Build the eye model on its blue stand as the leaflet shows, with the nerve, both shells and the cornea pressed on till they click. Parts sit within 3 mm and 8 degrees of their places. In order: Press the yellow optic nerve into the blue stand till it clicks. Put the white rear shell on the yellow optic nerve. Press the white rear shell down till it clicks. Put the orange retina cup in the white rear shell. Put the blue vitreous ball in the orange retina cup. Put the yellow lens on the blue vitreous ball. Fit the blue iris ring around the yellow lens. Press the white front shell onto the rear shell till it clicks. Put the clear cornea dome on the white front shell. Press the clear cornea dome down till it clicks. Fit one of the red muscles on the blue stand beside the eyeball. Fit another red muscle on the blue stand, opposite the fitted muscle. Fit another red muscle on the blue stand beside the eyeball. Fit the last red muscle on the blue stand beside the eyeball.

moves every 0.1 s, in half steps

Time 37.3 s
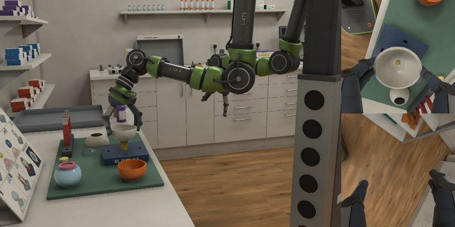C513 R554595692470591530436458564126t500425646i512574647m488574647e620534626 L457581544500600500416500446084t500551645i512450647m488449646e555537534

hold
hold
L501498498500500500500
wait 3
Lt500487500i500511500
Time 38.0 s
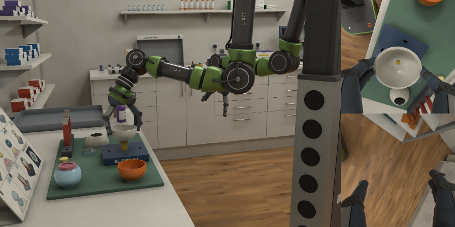C513 R554595692470591530436458564126t500425646i512574647m488574647e620534626 L456581544500600500416500446086t500552645i512449646m488448646e555537534

Lt500494500i500505500m500506500
Lt500501500i500499500m500499500
Lt500502500i500498500m500498500
Lt500503500i500498500m500498500
Lt500504500i500497500m500497500
Lt500504500i500497500m500497500
Lm500498500
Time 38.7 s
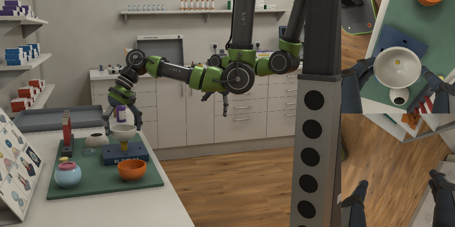C513 R554595692470591530436458564126t500425646i512574647m488574647e620534626 L456581544500600500416500446092t500555645i512446646m488445646e555537534

hold
L504488502
L503470503501500503500t500499500i500501500m500501500
L501466503t500490500i500510500m500510500
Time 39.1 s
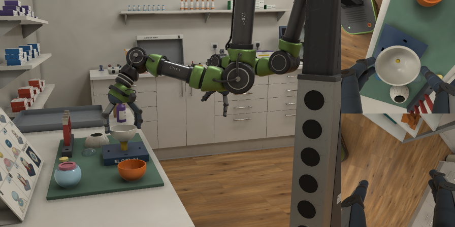C513 R554595692470591530436458564126t500425646i512574647m488574647e620534626 L456578544499600500416499446094t500556645i512445646m488445646e555537534

L502476501t500488500i500512500m500513500
L502488501t500498500i500502500m500502500
Lt500493500i500506500m500505500
Lt500492500i500506500m500506500
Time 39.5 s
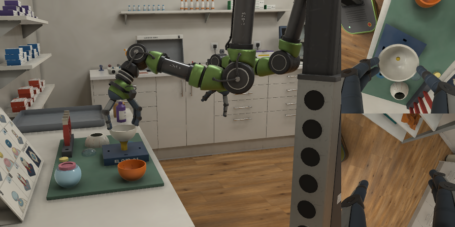C513 R554595692470591530436458564126t500425646i512574647m488574647e620534626 L456576545499600500416499446079t500549646i512452647m488452647e554537534

Lt500496500i500504500m500504500
Lt500497500i500503500m500503500
Lt500502500i500502500
Lt500501500
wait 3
Li500501500
L501500498
hold
hold
L501504498
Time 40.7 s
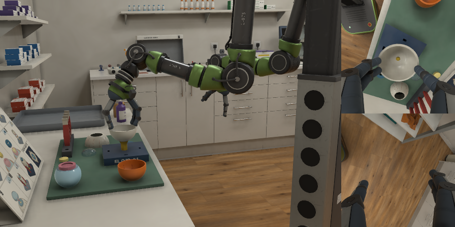C513 R554595692470591530436458564126t500425646i512574647m488574647e620534626 L456576545499600501416499446070t500544646i512456647m488457646e554537534

L501508498i500502500
L501512498
L501516498m500500501
L501518498
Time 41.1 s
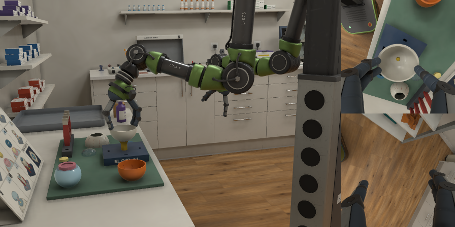C513 R555595692470591530436458564126t500425646i512574647m488574647e620534626 L456577545499600501416500446070t500544645i512456646m488457646e554536534

L501522498i500503501m500500501
L502524496
L502528496i500504501
Lt500501500
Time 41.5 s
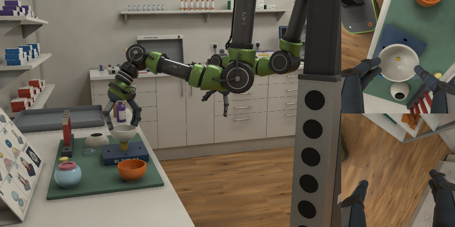C513 R555595692470591530436458564126t500425646i512574647m488574647e620534626 L456577545499600501416500446070t500544645i512456646m488457646e553536534

L502528496497500501500
Li500505501
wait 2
L502512496t500504501i500502502m500497501
L502498496t500506501i500501502m500495501
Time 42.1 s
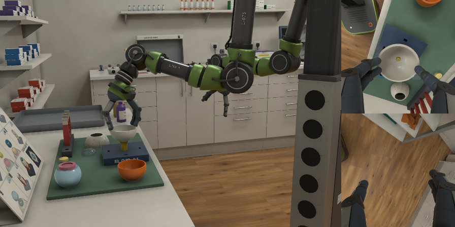C513 R555595692470591530436458564126t500425646i512574647m488574647e620534626 L456577545500600501416501446071t500544645i512456646m488457646e553537534

L502496496t500515500i500490502m500484500
Lt500516499i500487501m500482499
Lt500509499i500486500m500490499
Lt500501500i500490499m500498500
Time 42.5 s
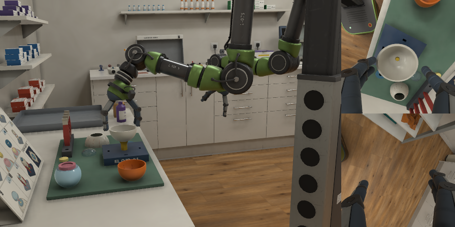C513 R554595692470591530436458564126t500425646i512574647m488574647e620534626 L456577544500600500416500446100t500560645i512444648m488441646e554537534

L504496500i500498498m500502500
Li500501499
hold
L501502498t500499500m500501500
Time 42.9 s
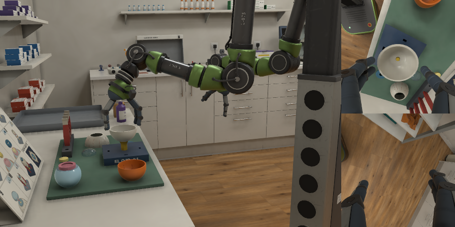C513 R554595692470591530436458564126t500425646i512574647m488574647e620534626 L456576545499600500416499446097t500558646i512444647m488443646e554537534

L501520498
L503536499t500496500i500504500m500505500
L503534499t500495500i500505500
Lt500495500m500505500
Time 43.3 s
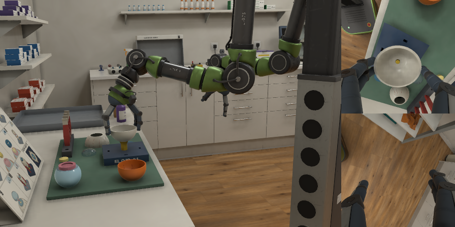C513 R554595692470591530436458564126t500425646i512574647m488574647e620534626 L456581544499600500416499446090t500554646i512447647m488447646e555537534

Lt500495500i500505500m500505500
Lt500501500i500505500m500506500
Lt500499500i500501500m500501500
Lt500493500i500504500m500505500
Lt500486500i500507500m500508500
Lt500484500i500510501m500511501
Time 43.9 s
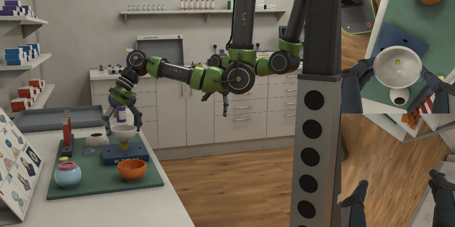C513 R554595692470591530436458564126t500425646i512574647m488574647e620534626 L456581544499600500416499446085t500551645i512449646m488449646e555537533

L503496499i500510500
Lt500485500i500513500m500514500
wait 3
L502494501
L502492501
hold
hold
L503492499
hold
hold
L502494501t500492500i500506500m500507500
L503496499t500501500i500501500m500501500
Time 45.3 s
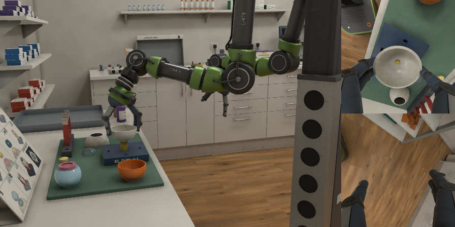C513 R554595692470591530436458564126t500425646i512574647m488574647e621534626 L456581544499600500416500446085t500551645i512449647m488449646e555537533

Lt500502500i500498500m500499500
Lt500503500i500497500m500497500
Lt500503500i500496500m500496500
Lt500504500i500496500m500496500
Li500498500m500498500
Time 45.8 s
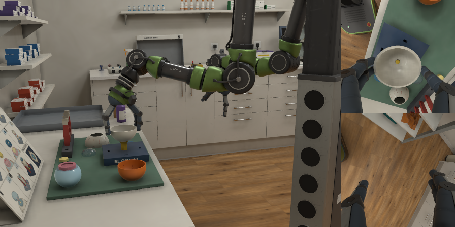C513 R554595692470591530436458564126t500425646i512574647m488574647e620534626 L456581544499600500416499446092t500555645i512445647m488445646e555537534

hold
hold
L504472491
L509448475500498500500t500502500i500498500m500498500
L516440439500492500500
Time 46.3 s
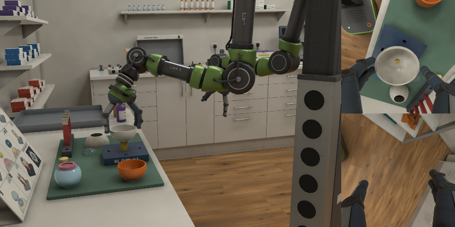C513 R554595692470591530436458564126t500425646i512574647m488574647e620534626 L457577543499600500416499446097t500558645i512444647m488444646e555537533

L525454404500484500500
L533472377500476500500
L535488367500472500500
L536502365498468499500
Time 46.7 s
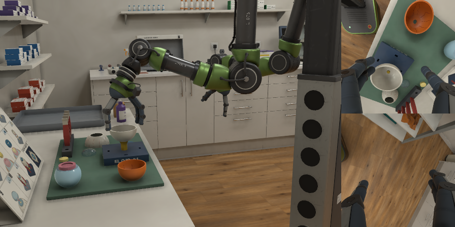C513 R554595692470591530436458564126t500425646i512574647m488574647e620534626 L461571525499600501423500436099t500559645i512443647m488443647e559537533

L535516367499466497500
L534536375499468497500
L530552388498474499500
L521566418498482499500
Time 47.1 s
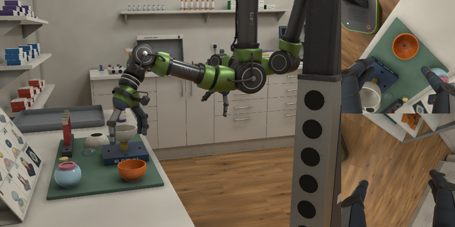C513 R554595692470591530436458564126t500425646i512574647m488574647e620534626 L466576504500600501436501423099t500559645i512443647m488443647e561537534

L514568449
L508550477
L506526492
hold
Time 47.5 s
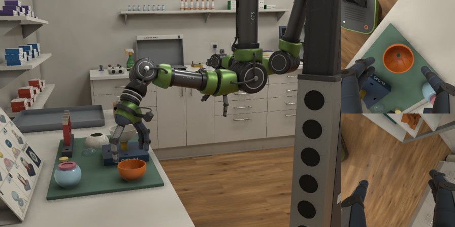C513 R554595692470591530436458564126t500425646i512574647m488574647e620534626 L468585497500600501439501421099t500559645i512443647m488443647e562536534

L503500499
hold
hold
L501510498
L502522496499498502500
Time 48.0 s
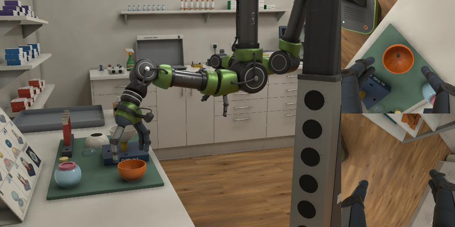C513 R554595692470591530436458564126t500425646i512574647m488574647e620534626 L468586497500600500439500421099t500559645i512443647m488443647e562536534

L503532497
L503536497
L503532497
L503526499
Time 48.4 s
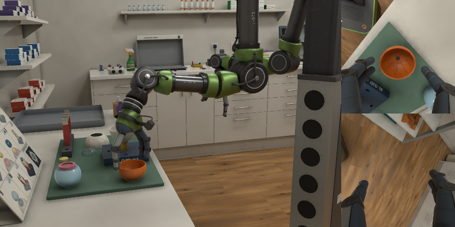C513 R554595692470591530436458564126t500425646i512574647m488574647e620534626 L468592497500600500440500420099t500559645i512443647m488443647e562536535

L503516499
L503510499
hold
L501502498
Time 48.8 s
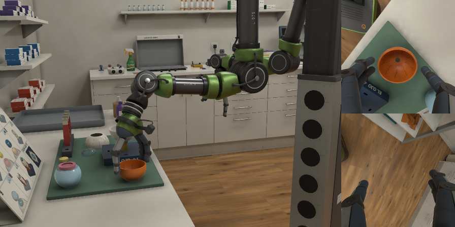C513 R554595692470591530436458564126t500425646i512574647m488574647e620534626 L468594497499600500440500420099t500559645i512443647m488443647e562536535

hold
Lt500494500i500505500m500505500
hold
Li500505500m500505500
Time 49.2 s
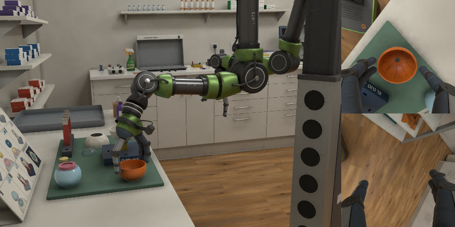C513 R554595692470591530436458564126t500425646i512574647m488574647e620534626 L468594497499600500440500420090t500554645i512447647m488447646e562536535

Lt500494500i500505500m500505500
Lt500494500i500505500m500505500
Lt500494500i500505500m500505500
Lt500495500i500505500m500505500
Lt500499500i500505500m500501500
Lt500497500i500502500m500502500
Lt500493500i500504500m500505500
Lt500489500i500506500m500508500
Li500507500
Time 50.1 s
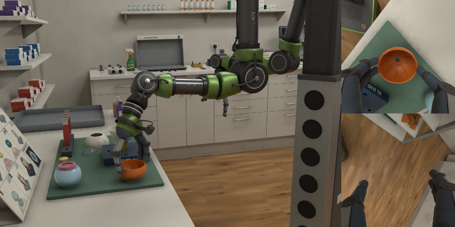C513 R554595692470591530436458564126t500425646i512574647m488574647e620534626 L468594497499600500440499420078t500547645i512452646m488452646e562536535

Lt500490500i500508500m500509500
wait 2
L502470501
L502438505500502500500
L498406519500506500500
L493392536500512500500
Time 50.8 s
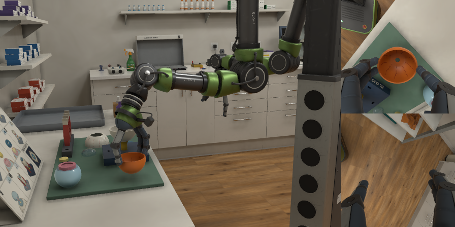C513 R554595692470591530436458564126t500425646i512574647m488574647e620534626 L468586498499600500439499421078t500547645i512452646m488452646e562536535

L487392560500518500500
L482402580500522500500
L479418598501526498500
L476432609501528498500
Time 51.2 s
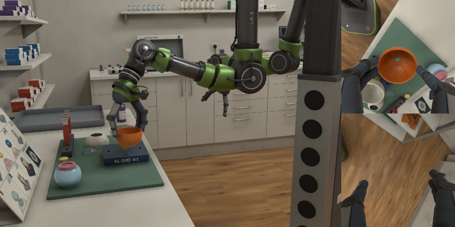C513 R554595692470591530436458564126t500425646i512574647m488574647e620534626 L465571508499600499431499427078t500547645i512452647m488452646e560537534

L472446617502528501500
L473460621502526501500
L472474623502524501500
L472488619503520499500
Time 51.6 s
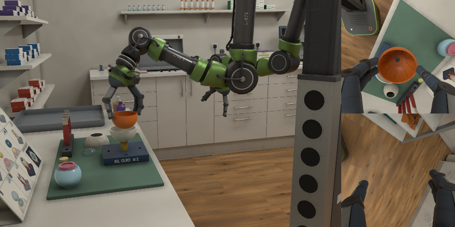C513 R554595692470591530436458564126t500425646i512574647m488574647e620534626 L460562530499600499420499441078t500547645i512452646m488452646e555537533

L479510598
L484524570502506501500
L494526539
hold
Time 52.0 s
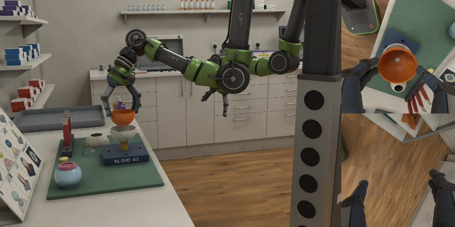C513 R554595692470591530436458564126t500425646i512574647m488574647e620534626 L456564544500600500416499445078t500547645i512452647m488452646e551536534

hold
hold
hold
L501498498
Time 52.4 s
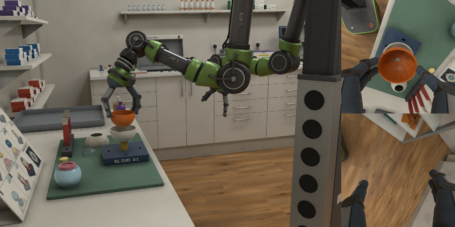C513 R554595692470591530436458564126t500425646i512574647m488574647e621534626 L456566545499600500416499445078t500547645i512452647m488452646e551536534

L501498498501500498500
L500498496
L502502496
L502506496
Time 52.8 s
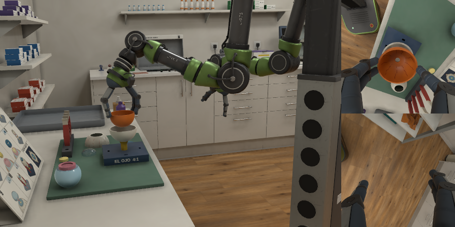C513 R554595692470591530436458564126t500425646i512574647m488574647e620534626 L456566544500600500416500445078t500547645i512452647m488452646e551536534

L503510499
L503512499
L503512499
L501512498
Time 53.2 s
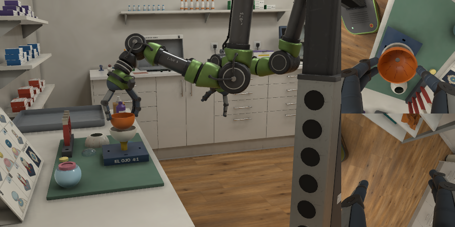C513 R554595692470591530436458564126t500425646i512574647m488574647e620534626 L456568544500600500416500445078t500547645i512452647m488452646e552536534

L501512498
L503512499
L503512499
L503512499
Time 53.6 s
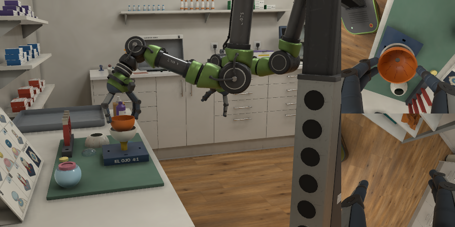C513 R554595692470591530436458564126t500425646i512574647m488574647e620534626 L456570544500600500416500445078t500547645i512452646m488452646e552536534

L503512499
L503512499
L503512499
L503514499
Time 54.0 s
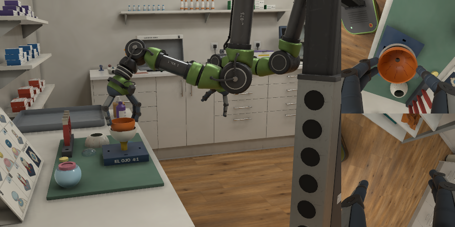C513 R554595692470591530436458564126t500425646i512574647m488574647e620534626 L456573544500600500416500445078t500547645i512452647m488452646e553537534

L503514499
L503514499
L503512499
L501510498
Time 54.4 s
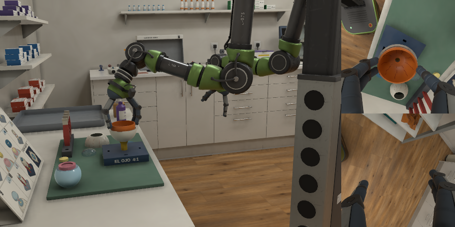C513 R554595692470591530436458564126t500425646i512574647m488574647e620534626 L456575544500600500416500445078t500547645i512452647m488452646e553537534

L501508498
L501506498
L502506501
L503506499
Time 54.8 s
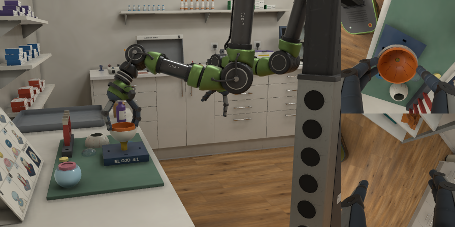C513 R554595692470591530436458564126t500425646i512574647m488574647e620534626 L456577544500600500416500445078t500547645i512452646m488452646e554537534

L503506499
L503506499
hold
L501498498
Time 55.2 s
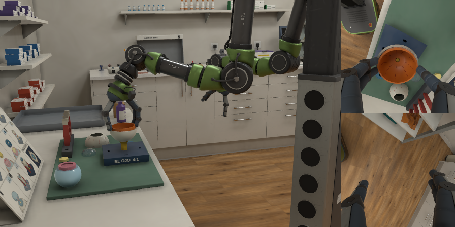C513 R554595692470591530436458564126t500425646i512574647m488574647e620534626 L456577544500600501416501445078t500547645i512452646m488452646e553536534

hold
hold
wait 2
L503500499
Lt500493500i500506500m500506500
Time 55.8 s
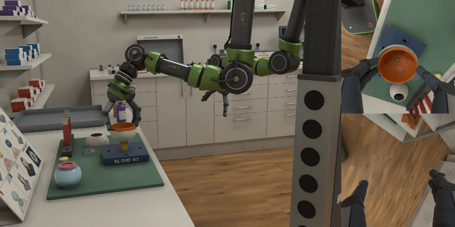C513 R554595692470591530436458564126t500425646i512574647m488574647e620534626 L456577544500600500416500445078t500547645i512452646m488452646e553537534

Lt500498500i500502500m500502500
Lt500501500i500499500m500499500
Lt500502500i500497500m500497500
Lt500503500i500496500m500496500
Lt500505500i500495500m500495500
Lt500506500i500494500m500494500
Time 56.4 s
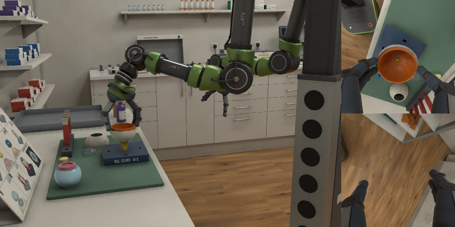C513 R554595692470591530436458564126t500425646i512574647m488574647e620534626 L456577544500600500416500445084t500550645i512449646m488449646e553537534

Lt500504500m500496500
Li500499500m500499500
Lm500501500
hold
L503498499
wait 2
L498476490
